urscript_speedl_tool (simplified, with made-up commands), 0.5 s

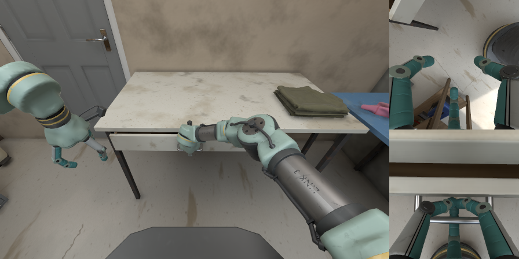R -21 611 580, 0 84 54, 87 27 -42, 0, tips 0 -3 144, 2 8 144, -8 5 147. L -316 377 332, 0 99 17, 97 4 -25, 79, tips 0 48 147, 41 -24 147, -41 -24 147. Base. Head 0 40. Camera 1296, 0 65 76, 100 0 0

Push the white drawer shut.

right: speedl(in_tool([0.020, -0.011, 0.015, 0.00, 0.00, 0.00]), a=5)
right: rq_move(255)
right: set_thumb([0.000, -0.018, 0.009])
right: set_index([0.020, 0.012, 0.015])
right: set_middle([-0.020, 0.011, 0.015])
left: speedl(in_tool([0.000, 0.000, 0.000, 0.00, 0.00, 0.00]), a=5)
left: rq_move(113)
left: set_thumb([0.000, 0.000, 0.000])
left: set_index([0.000, 0.000, 0.000])
left: set_middle([0.000, 0.000, 0.000])
set_base([0.000, 0.000, 0.000])
set_head([0.00, 0.00])
